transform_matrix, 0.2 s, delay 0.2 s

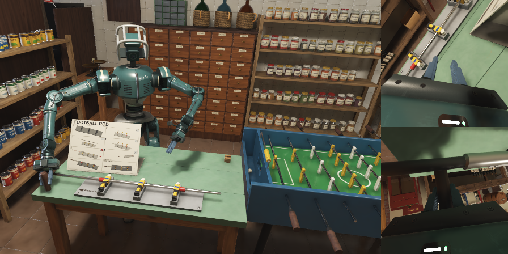R 577 -584 58, 77 -12 -62, 19 98 5, 28. L 635 62 157, 37 -65 -67, -87 2 -50, 32. Base. Camera 1837 -345 927, -82 36 -44, 39 92 4
right matrix: -0.606 0.186 0.773 0.577 0.154 0.981 -0.116 -0.584 -0.780 0.049 -0.624 0.058; gripper: 0.028
left matrix: -0.339 -0.866 0.367 0.635 -0.761 0.023 -0.649 0.062 0.554 -0.499 -0.667 0.157; gripper: 0.032
base: 0.000 0.000 0.000

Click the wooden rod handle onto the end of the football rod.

right matrix: -0.525 0.326 0.786 0.560 0.458 0.887 -0.061 -0.617 -0.717 0.328 -0.615 0.068; gripper: 0.000
